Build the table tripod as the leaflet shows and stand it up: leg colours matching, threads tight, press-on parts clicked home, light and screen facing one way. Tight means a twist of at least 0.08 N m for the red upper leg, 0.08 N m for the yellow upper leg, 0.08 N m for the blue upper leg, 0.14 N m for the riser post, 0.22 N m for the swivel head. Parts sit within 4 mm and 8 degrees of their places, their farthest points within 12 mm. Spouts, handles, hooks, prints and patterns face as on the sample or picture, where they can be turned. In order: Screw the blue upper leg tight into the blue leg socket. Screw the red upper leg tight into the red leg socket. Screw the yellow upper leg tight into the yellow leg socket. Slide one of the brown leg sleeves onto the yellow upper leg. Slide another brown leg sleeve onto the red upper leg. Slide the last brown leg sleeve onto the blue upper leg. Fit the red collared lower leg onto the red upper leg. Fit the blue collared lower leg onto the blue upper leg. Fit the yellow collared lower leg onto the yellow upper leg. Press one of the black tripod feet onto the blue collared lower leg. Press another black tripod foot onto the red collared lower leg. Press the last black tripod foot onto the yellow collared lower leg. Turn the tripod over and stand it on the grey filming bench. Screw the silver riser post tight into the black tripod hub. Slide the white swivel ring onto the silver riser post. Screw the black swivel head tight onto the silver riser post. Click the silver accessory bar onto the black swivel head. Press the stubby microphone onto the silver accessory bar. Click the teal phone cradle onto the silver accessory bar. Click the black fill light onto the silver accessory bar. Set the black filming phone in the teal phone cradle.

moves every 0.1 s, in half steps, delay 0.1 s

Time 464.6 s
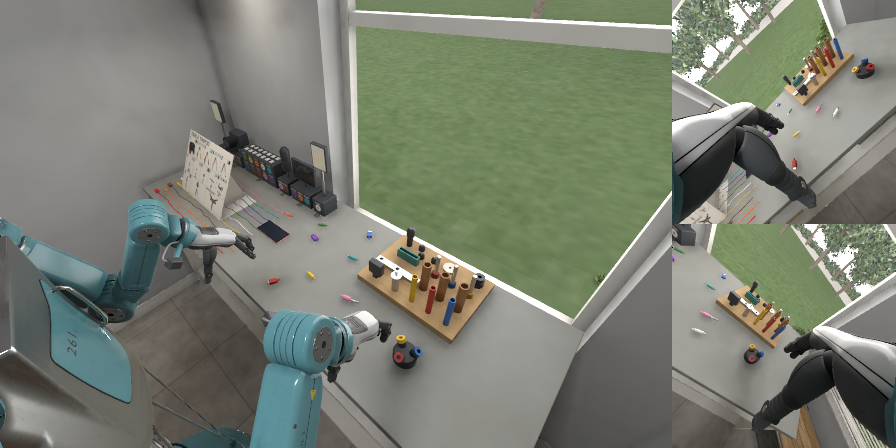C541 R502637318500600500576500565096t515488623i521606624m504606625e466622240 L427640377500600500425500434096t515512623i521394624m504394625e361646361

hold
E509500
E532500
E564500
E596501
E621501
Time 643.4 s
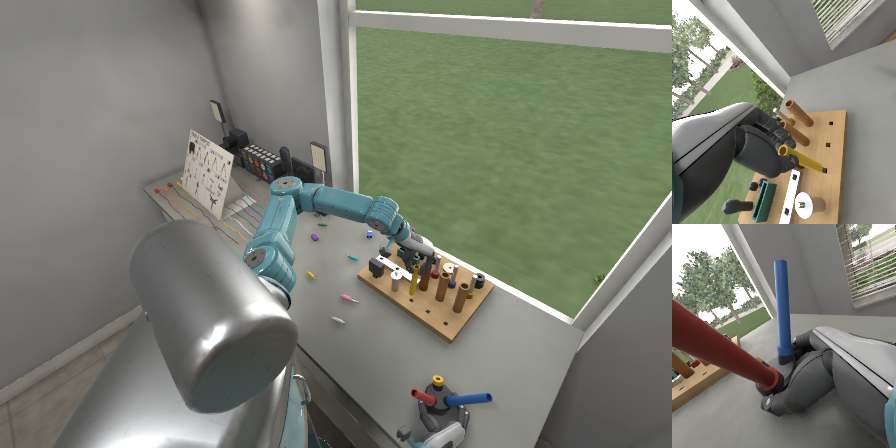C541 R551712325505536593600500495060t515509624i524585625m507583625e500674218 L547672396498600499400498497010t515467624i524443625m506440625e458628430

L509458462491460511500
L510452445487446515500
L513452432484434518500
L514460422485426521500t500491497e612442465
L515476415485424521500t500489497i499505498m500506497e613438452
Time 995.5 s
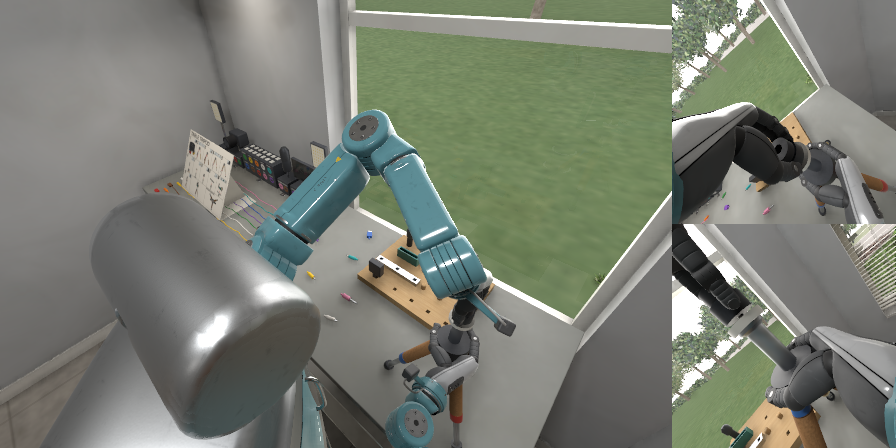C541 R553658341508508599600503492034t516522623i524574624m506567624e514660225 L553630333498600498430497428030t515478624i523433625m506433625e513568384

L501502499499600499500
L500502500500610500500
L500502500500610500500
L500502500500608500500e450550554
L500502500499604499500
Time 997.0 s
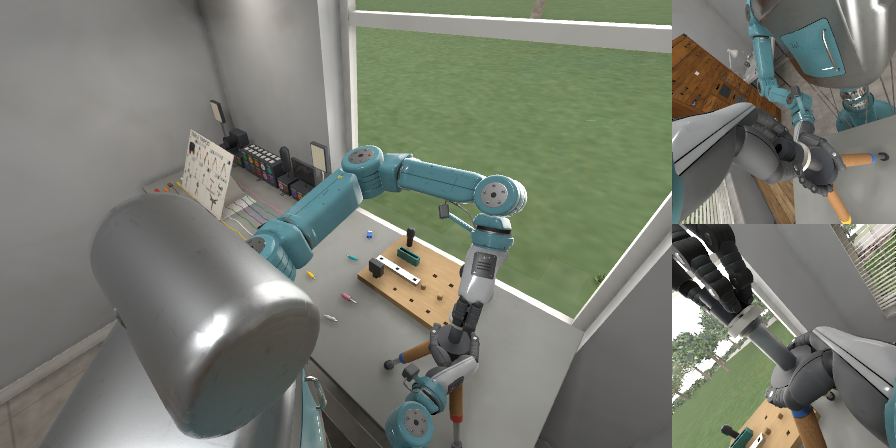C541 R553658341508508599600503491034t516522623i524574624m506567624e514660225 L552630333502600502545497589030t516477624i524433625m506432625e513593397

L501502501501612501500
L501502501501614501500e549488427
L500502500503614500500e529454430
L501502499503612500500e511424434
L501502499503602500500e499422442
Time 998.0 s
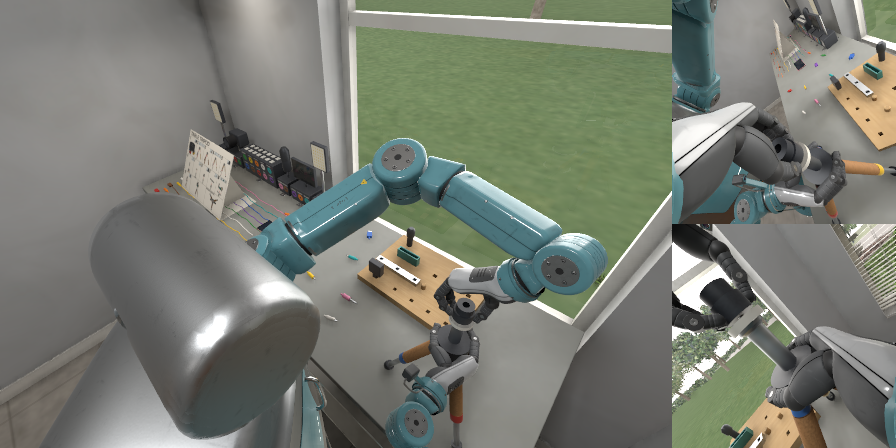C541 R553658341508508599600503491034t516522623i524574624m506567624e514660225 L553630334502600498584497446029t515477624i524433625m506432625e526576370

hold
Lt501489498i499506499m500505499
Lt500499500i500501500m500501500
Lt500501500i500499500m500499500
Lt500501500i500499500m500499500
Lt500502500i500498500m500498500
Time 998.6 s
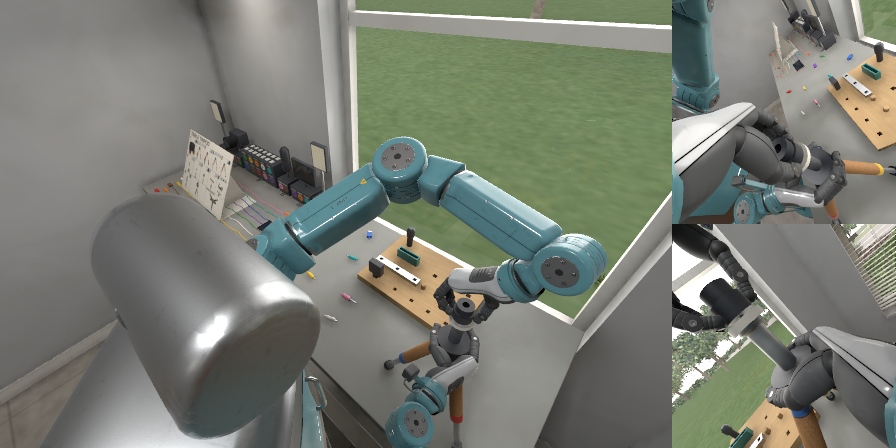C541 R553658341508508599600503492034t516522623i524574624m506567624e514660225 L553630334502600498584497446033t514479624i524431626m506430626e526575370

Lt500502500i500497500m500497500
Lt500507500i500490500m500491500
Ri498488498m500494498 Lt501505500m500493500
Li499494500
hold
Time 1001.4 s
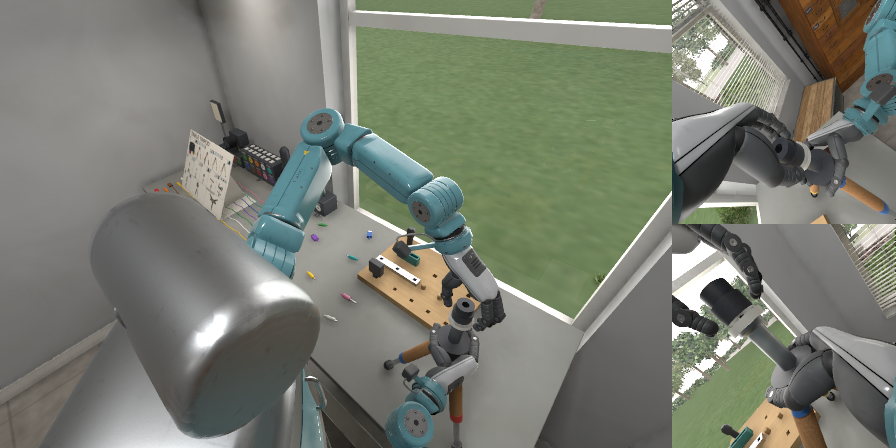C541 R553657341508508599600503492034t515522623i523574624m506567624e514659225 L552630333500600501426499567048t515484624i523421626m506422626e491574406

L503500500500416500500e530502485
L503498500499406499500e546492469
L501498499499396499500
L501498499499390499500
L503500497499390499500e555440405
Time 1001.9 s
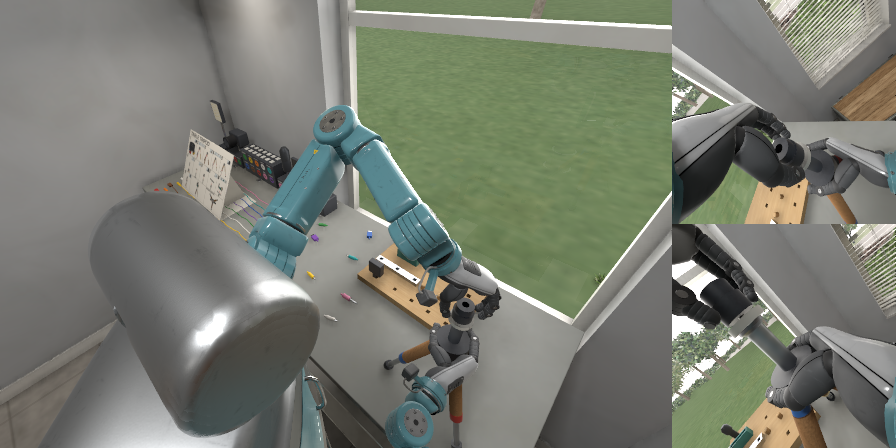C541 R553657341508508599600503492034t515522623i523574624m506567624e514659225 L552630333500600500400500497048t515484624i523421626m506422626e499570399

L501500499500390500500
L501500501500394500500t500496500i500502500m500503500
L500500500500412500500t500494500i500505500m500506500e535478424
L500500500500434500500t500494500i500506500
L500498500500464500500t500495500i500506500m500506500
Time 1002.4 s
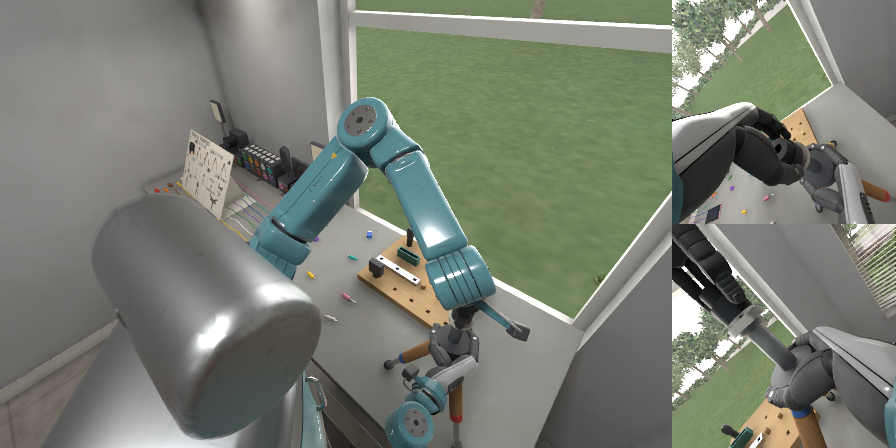C541 R553657341508508599600503492034t515522623i523574624m506567624e514660225 L553629333500600500450500414040t515480624i523424626m506426626e512559376

L500500500500488500500i500503499m500502499
Lt501486497i500507498m500508497
L500502500t502477493i499511497m500512495
hold
Li499510498m499513496
L501500501500510500500t501482495i499509498m499512497
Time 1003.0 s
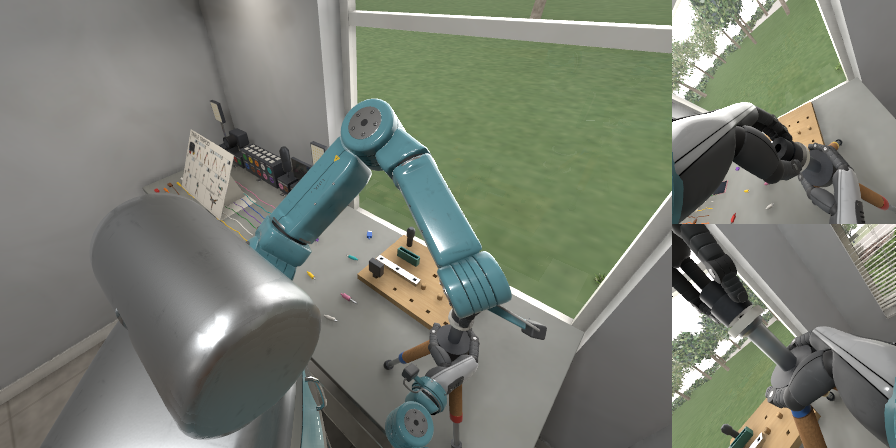C541 R553657341508508599600503492034t515522623i523574624m506567624e514660225 L553629333500600500459500409030t516475624i524431625m507429625e514559372

L501500501500530500500t501483496m499511497
Rt497516497i500490499m500493497 L500500500500558500500t500485497i499507499m500509498
L500500500500586500500t500487497i499505499m500507498e465514570
L500500500499602499500t499489498i500503500m500506499
L499500501499608499500t499492498i500502500m500504499
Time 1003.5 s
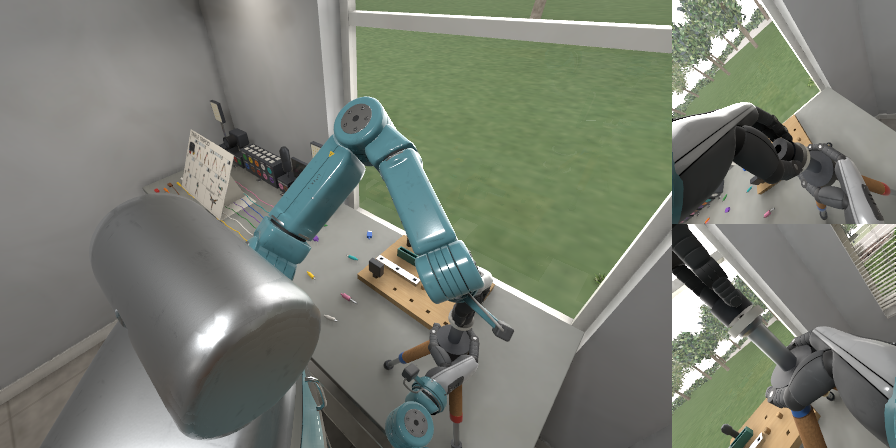C541 R553658341508508599600503492034t515522623i523574624m506567624e514660225 L553629333500600500433500426030t516476624i524431625m506430625e509560381

L499502501500608500500t499494499i500501500e442560598
Rt498515498 L500502500500608500500t498496499m501503499
L500500500500606500500t498497499i500500499m501502499
L500500503500598500500
L500500503499592499500t499494499e476540529
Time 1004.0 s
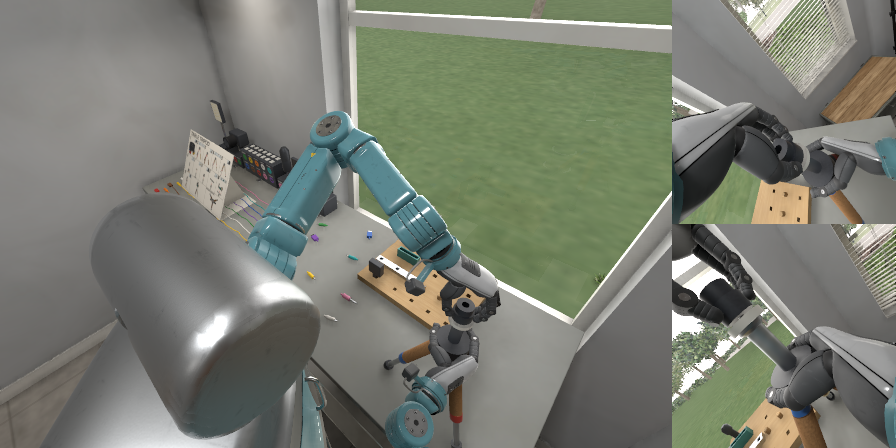C541 R553658341508508599600503492034t515521623i524574624m507567624e514660225 L552629333500600500401500516032t516477624i524431625m506430625e496576405

Rt498515498i499491499m500494498 L501500501499592499500t500490498i499503500m500505499e496544518
L504500501500592500500t500484497i499506500m499508498e520554509
Rt498514498 L503502503500596500500t500480495i499508499m499510497e537550495
Rm499495498 L503502503500602500500t499482495i499507498m500508497
L503502500501608501500t498485497i499506499m500508498
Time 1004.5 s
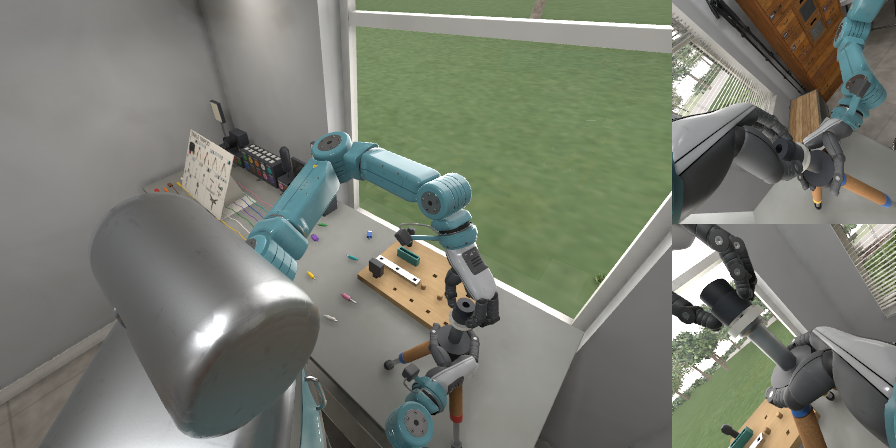C541 R553658341508508599600503492035t515521623i524574624m507568624e514659225 L552629333500600500448500586031t517476624i523431625m506430625e496589409

L503502500501610501500t497489498i500504499m500506498
L503502500501610501500t497492498
L503502500501610501500t497493499i500503500m500504499e577502430
L503502497501612501500t497495499i499502500m500504499e572492422
L503502497500612500500t497496499m500503499e562486417
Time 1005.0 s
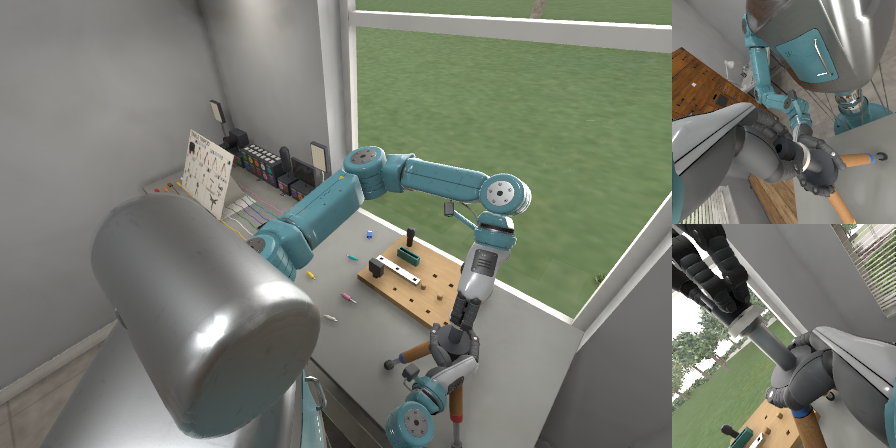C541 R553657341508508599600503492035t515521623i523574624m506568624e514660225 L552629334500600500552500585031t517476624i524431625m506429625e514592396

L501502499503610500500t497497499i499501499
L503502497503610500500t497498499e542480423
L501502496503612500500i500501500e524434421
L501500496504610499500t498494499i500503500m500504499e505410425
L500500500504596499500t500497500i500502500m500502500e497424439
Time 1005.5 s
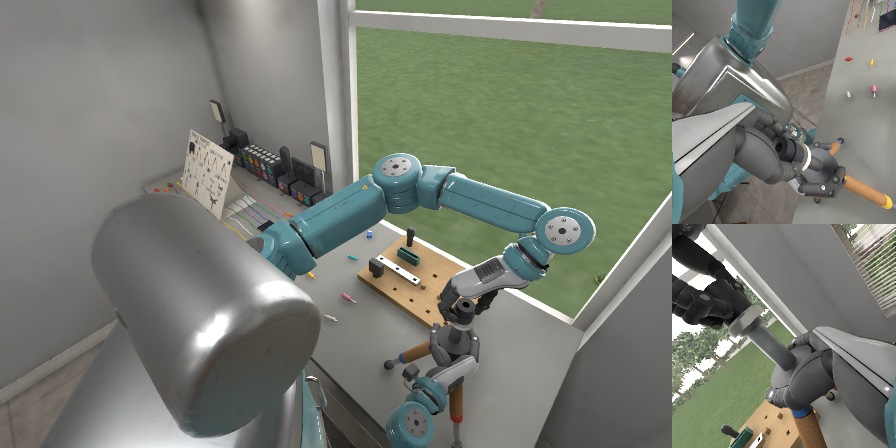C541 R553657341508508599600503492035t515521623i523574624m506568624e514660225 L553630334500600499599500511033t515477624i524429625m506429625e526584376

L501500501500574500500t501500500i500501499m500499500e495452460
L503500500500546500500t501501500i500499499m500498500
Lt501502500i500498500m500497500
L500500500t501503500i500498500m500498500
L500500500500500500500t500504500i500497500m500497500
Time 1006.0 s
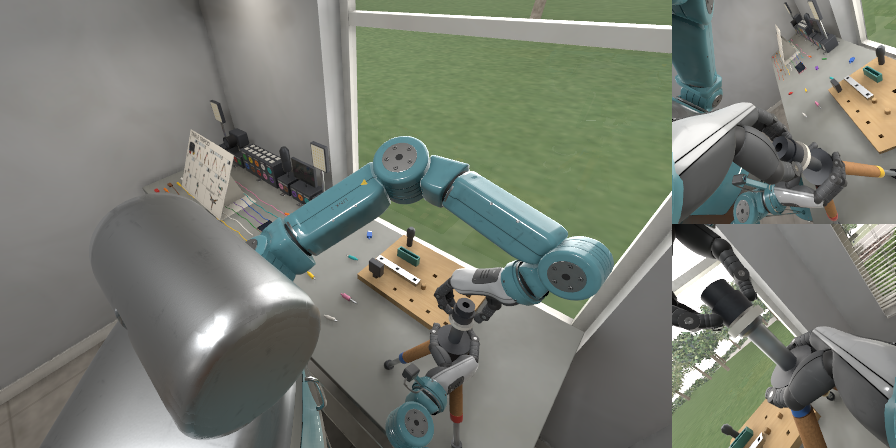C541 R553657341508508599600503492035t515521623i523574624m506568624e514660225 L553630333500600500584500446035t516478624i524428625m506427625e526573367

Lt500506500i500495500m500495500
L500500500
Lt499503500
L500500500500496500500
L500500500500478500500
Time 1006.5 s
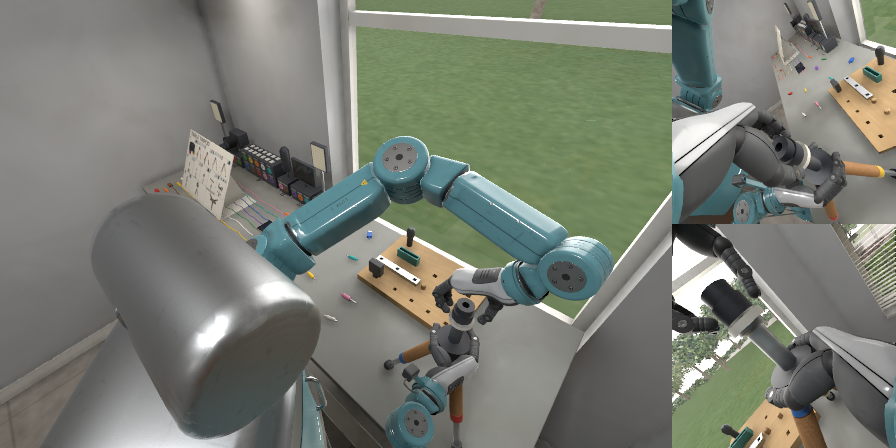C541 R553657341508508599600503492035t515521623i523574624m506568624e514660225 L553630333501600500584500446047t516484624i524422625m506422625e526573367

L500500500500454500500e497500508
L500500503500426500500
L500500503500404500500e485502537
L500502503497394500500
L500500500499394499500e471516570
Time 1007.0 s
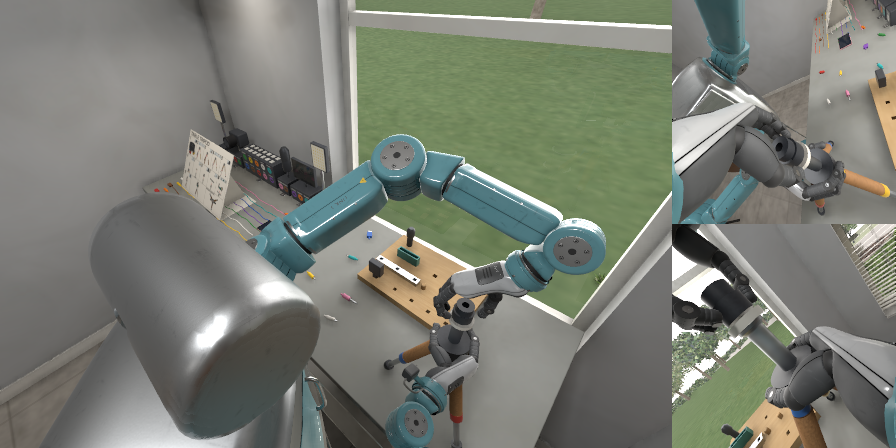C541 R553657341508508599600503492035t515521623i523574624m506568624e514660225 L553630334501600501600499495047t515484624i524422625m506421625e524574372

L499498501500394500500e464530583
L499498501499394501500e455532586
L499500501499394501500e447536586
L499500501500392500500
L499500501500392500500
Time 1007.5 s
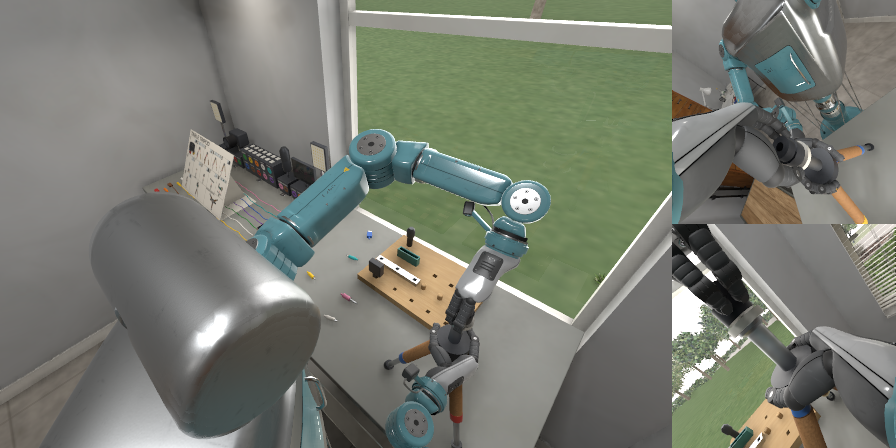C541 R553657341508508599600503492035t515521623i523574624m506568624e514659225 L553630334501600501558499581047t515484624i524422625m506421625e514581393

L497500500499394499500e424494557
L499500499497396500500
L499498499497398500500e436478529
L500498497497406500500
L500498497497414500500
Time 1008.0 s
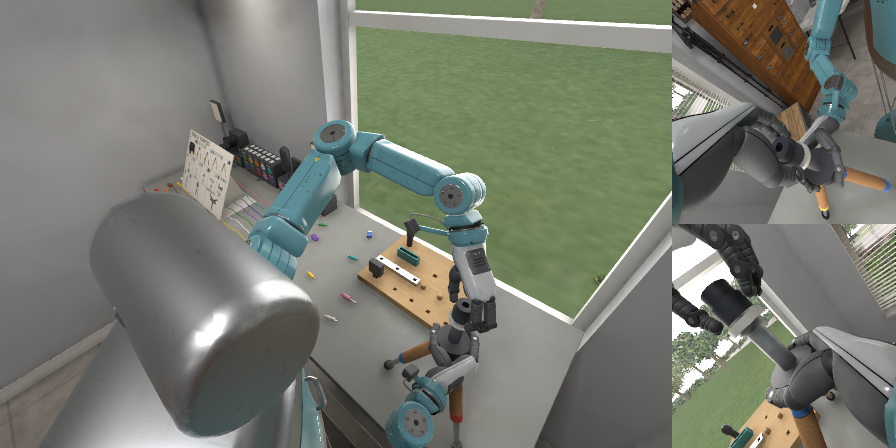C541 R553657341508508599600503492035t515521623i523574624m506568624e514659225 L552630334500600501465499594047t515484624i524422625m506421625e495579406

L500500500499420501500e483482500
L500500500500420500500e501494496
L501500499500416500500e521500490
L503500497500410500500e540496478
L504500499500400500500
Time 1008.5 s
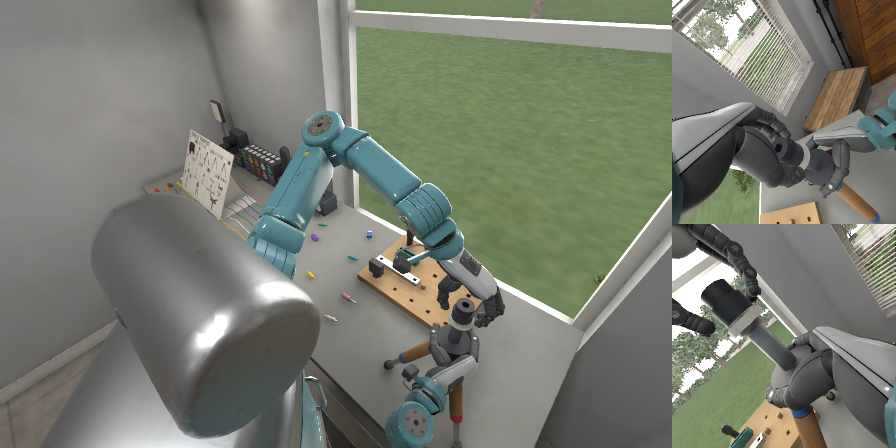C541 R553657341508508599600503492035t515521623i523574624m506568624e514660225 L552630333500600501409500542047t515484624i524422625m506421625e492575406

L504500499499394499500
L503498497499392499500
L501500499499390501500
L503500500500392500500t500499500m500501500e552456402
L500502500500406500500t500494500i500504500m500505500
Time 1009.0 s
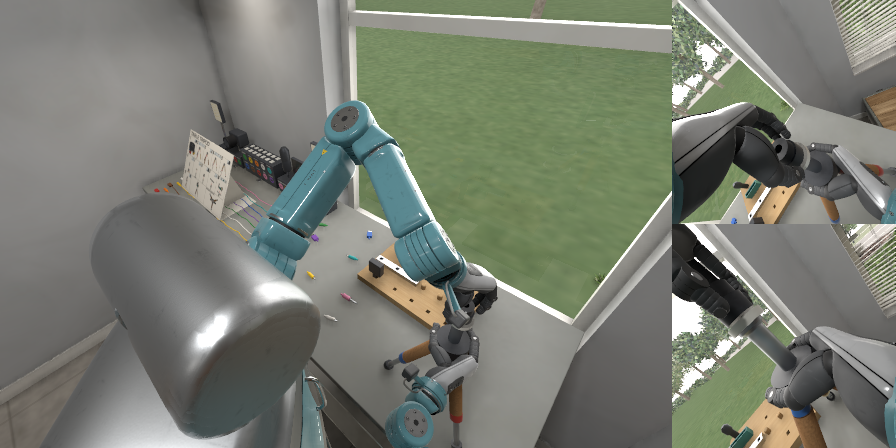C541 R553657341508508599600503492035t515521623i523574624m506568624e514660225 L553630333500600500414500450047t515484624i524422625m506421625e507564388

L500500500500428500500
L501500501500456500500i500504500m500505500
L500500500500482500500t500496500i500504500m500505500
L500502500500496500500i500504500
Lt500495499i500501500m500503499
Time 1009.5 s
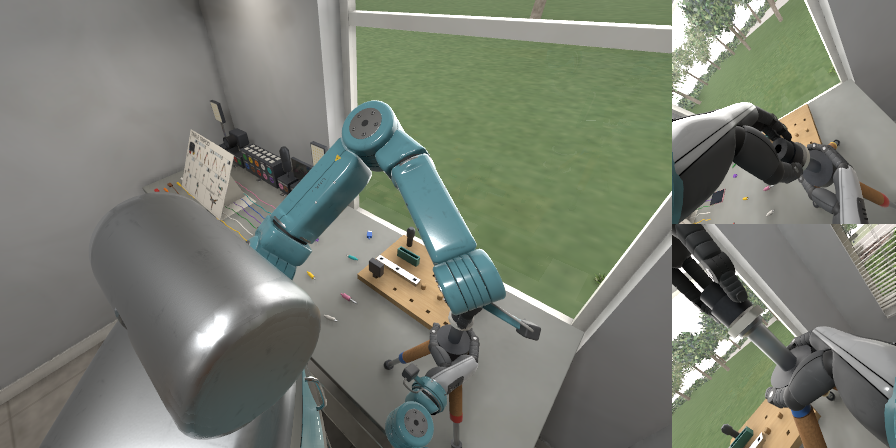C541 R553657341508508599600503492035t515521623i523574624m506568624e514660225 L553629333500600500454500411036t515478624i524427625m506427625e514560374

Lt501485496i499505499m500507497
Lt502482495i499507498m500509496
L500500500500506500500t501485496i499506499m500508497
L500500500500524500500t501484497i499507499m500510498
L500500500500548500500t501485497e480502534
L501500501500576500500t501486497i499506499m500509498
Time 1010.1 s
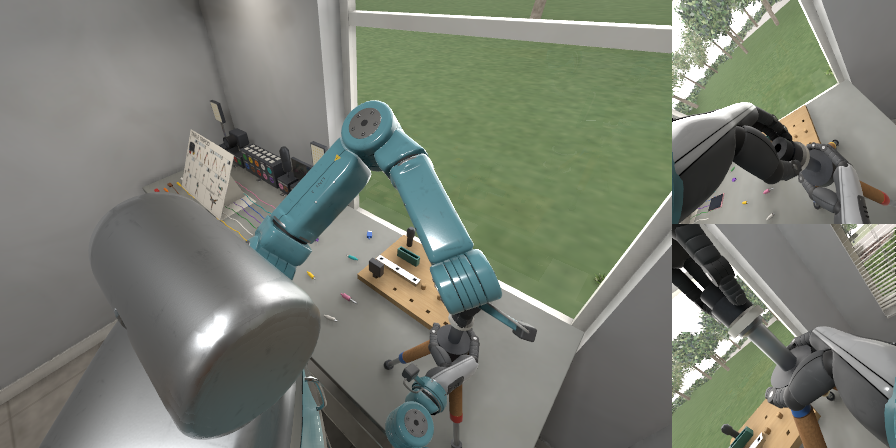C541 R553657341508508599600503492035t515521623i523574624m506568624e514660225 L553630333500600500447500415031t515475624i524430625m506429625e513561376

L500500500500598500500t501487497i500505499m500508498
L499500501499606499500t500489497i500503499m500506498e446546597
L500500500499608499500t500490498
L500500500500608500500t500491498i500502500m500505499
L501500501500606500500e450566569
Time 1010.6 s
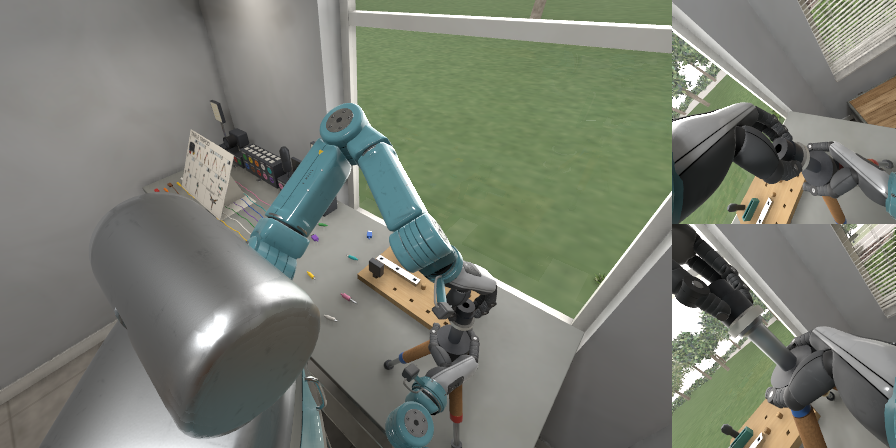C541 R553657341508508599600503492035t515521623i523574624m506568624e514660225 L552630333500600500401500485031t516476624i524431625m506429625e501570397

L501500501500600500500
L501500501500596500500t499492498
L501500501500594500500t499493499i499501500m500504499
L501500501500590500500t498494499m500503499e514540506
L501502501500592500500t498495499
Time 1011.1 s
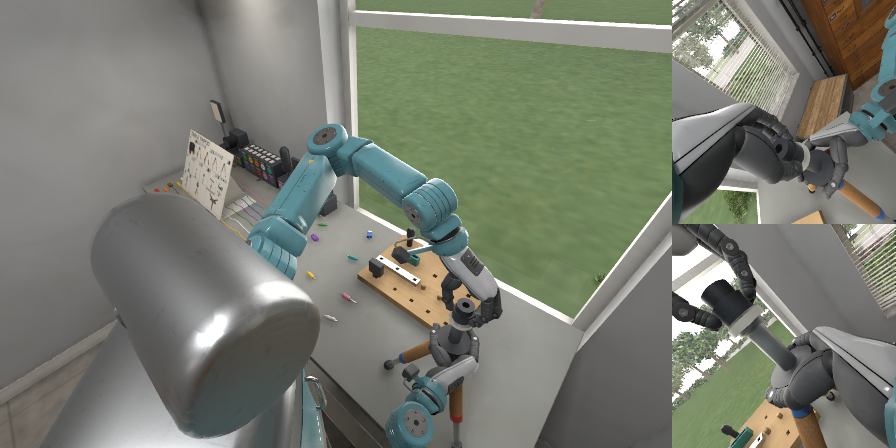C541 R553657341508508599600503492035t515521623i523574624m506568624e514660225 L552630333500600500429500570032t516477624i524430625m506429626e493584409

L503502500499600501500i500501499
L503502500500608503500m500502499
L503502500501610501500m500503499
L501500499500610500500t498492498i500503499m500504498
L500500497501610501500t498487497i499507499m500507498
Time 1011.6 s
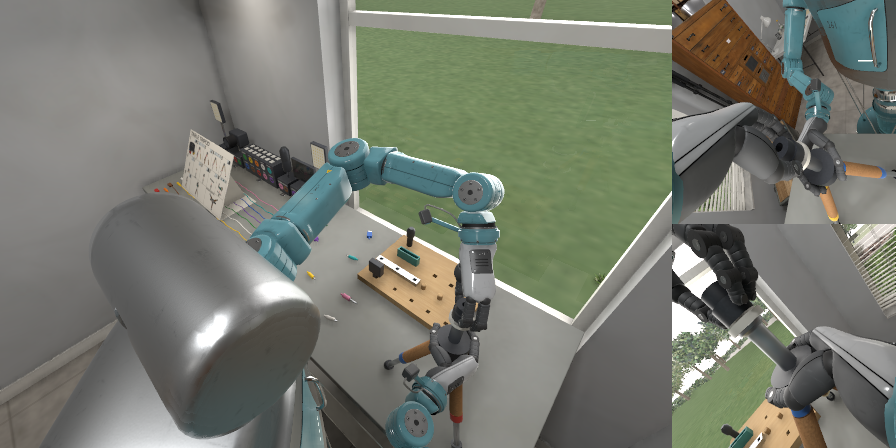C541 R553657341508508599600503492035t515521623i523574624m506568624e514660225 L553630334501600500513500599032t516476624i524429625m506429625e506590403

L500500497501610501500t498484496i499508499m500509498e572498425
L500500497501610501500t499483496i499509499e560484422
L499500499501608501500t499485496i499508498m500509497
L500500497503608500500t499487497i499506499m500508498e546488424
L500502497503610500500t499490498i499504499m500506498e531452423
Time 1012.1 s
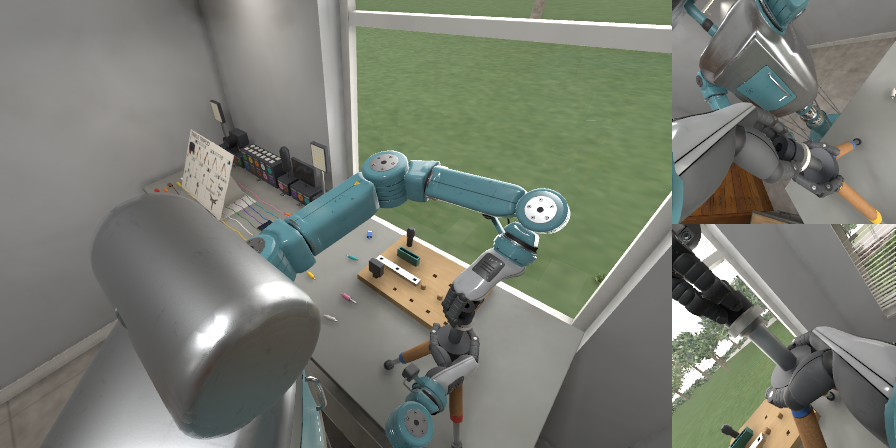C541 R553657341508508599600503492035t515521623i523574624m506568624e514660225 L553630334501600499590500543031t515475624i524430625m506429625e523590385

L500500497504610499500t499492498m500505498e510414424
L501500499504600499500t499495499i500502499m500503499e497418436
L500500500503578500500t500499500i500501500m500501500e494444456
L500500500504552501500t500501500i500499500m500500501
Rt499514498i499491500m500494498 L500500500503524500500t500501500i500499500m500499500
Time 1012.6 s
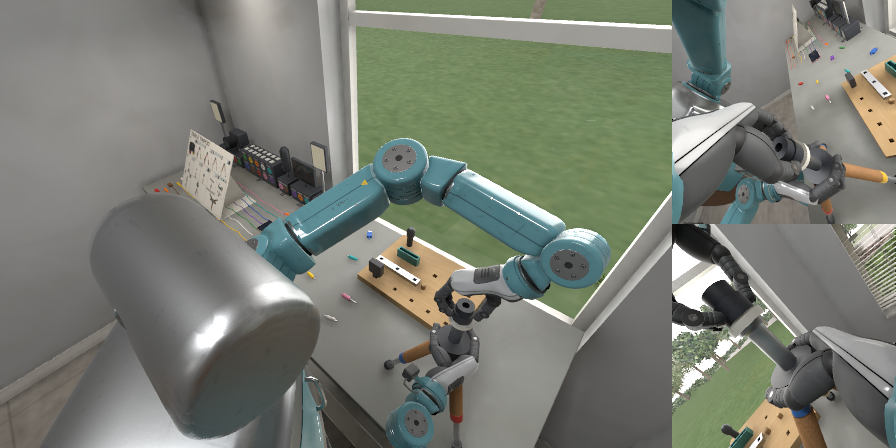C541 R553657341508508599600503492035t515521623i523574624m506568624e514660225 L553630334501600499589499455032t515476624i524429625m506428625e526574369

Lt500502500i500498500m500498500
Lt500502500i500497500m500497500
Lt500507500i500494500m500494500
hold
hold
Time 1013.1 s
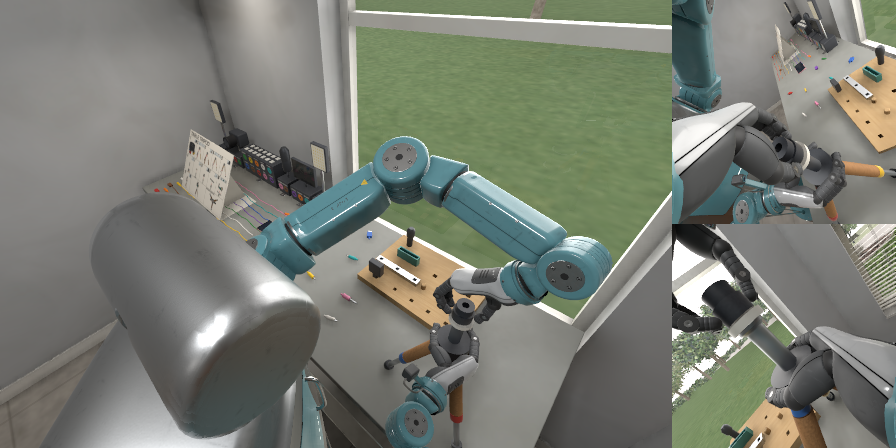C541 R553657341508508599600503492036t515521623i523576625m506568624e514660225 L553630334501600500584499446040t515480624i524425625m506424626e526574368

L500500500500476500500
L500500500500450500500e497500508
L499500501499420501500
L499500501500398500500e482500539
L500502503500388500500
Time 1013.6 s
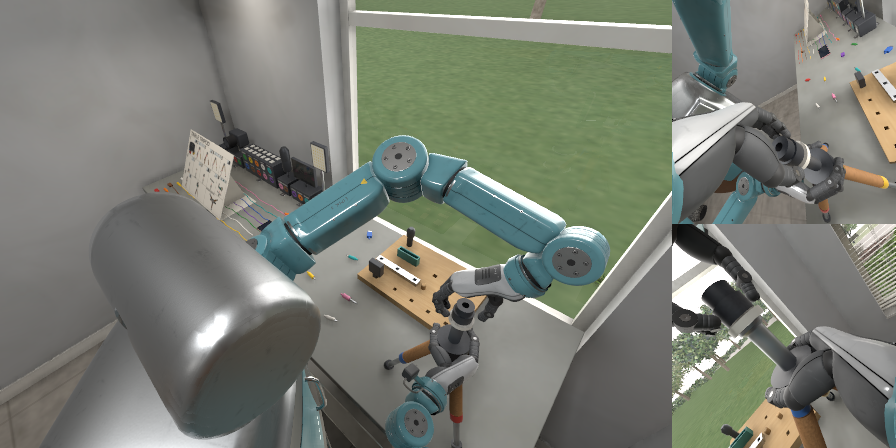C541 R553657341508508599600503492036t515521623i523576625m506568624e514660225 L553630333501600500598499478048t515484624i524422625m506421626e525574370

L500500500499386499500e471522576
L499498501497386500500e461542594
L499498501499386501500
L499500501499386501500e437528587
L500498500500386500500
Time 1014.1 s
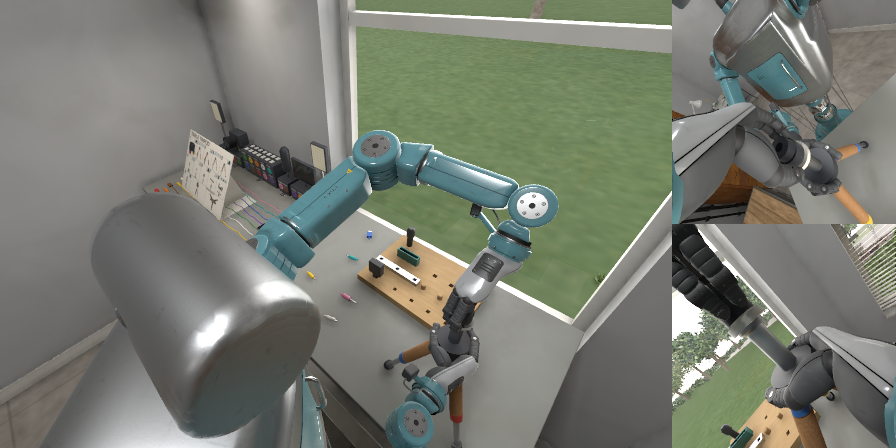C541 R553658341508508599600503492036t515521623i523576625m506568624e514660225 L553630334501600501567499574048t515484624i524422625m506421626e515580390

L499500501499386499500
L497500500499388499500e422488551
L499500499499396499500
L500498497499404499500
L500498497497412500500
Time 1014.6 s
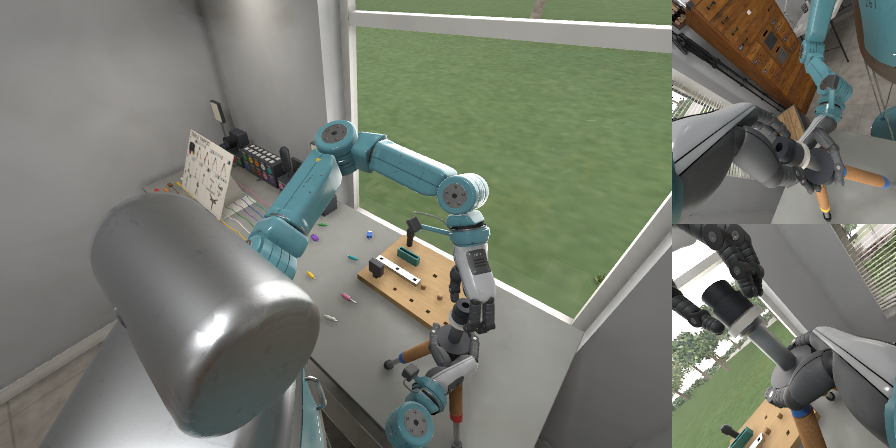C541 R553657341508508599600503492036t515521623i523576625m506568624e514660225 L552630334501600501470499595048t515484624i524422625m506421626e496580406

L499500499499416501500
L500502500499420501500e496488496
L501500499500416500500e518506493
L503500500500410500500e537506484
L503498500499402499500
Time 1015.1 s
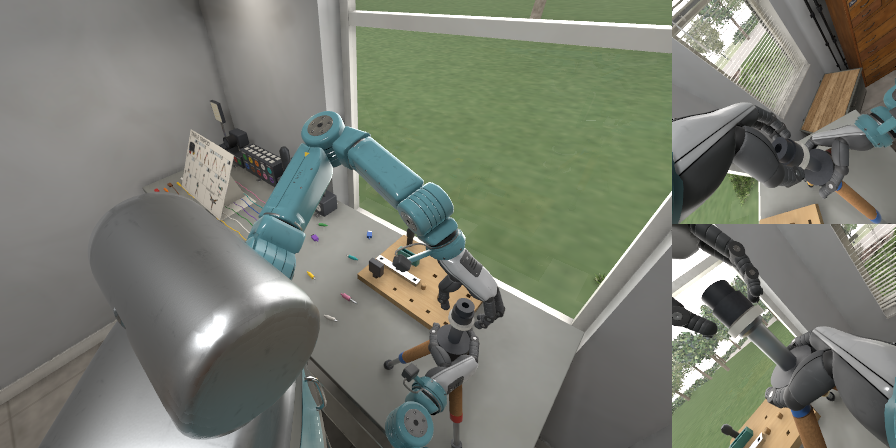C541 R553657341508508599600503492036t515521623i523576625m506568624e514660225 L552630333500600501415499553048t515484624i524422625m506421626e492576406

L503500497499394499500
L503500497499388499500
L504500499500386500500
L503500500499392501500t500495500i500504500m500505499e554456403
L500500500500412500500t500494500i500505500
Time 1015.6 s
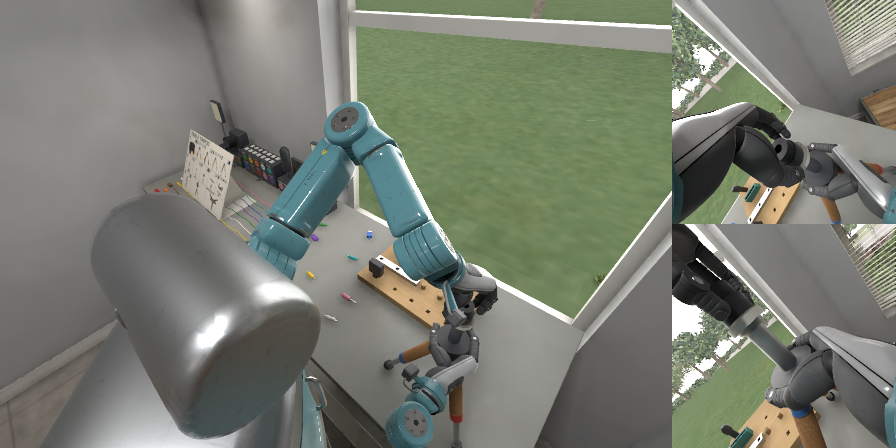C541 R553657341508508599600503492036t515521623i523576625m506568624e514660225 L553630333500600500412500452048t515484624i524422625m506421626e507565388

L500500500500440500500m500505500
L500500500500470500500t500496500i500504500m500504500
Lt500497500i500504500m500504500
Lt501493499m500503499
Lt502477494i499510498m500511497
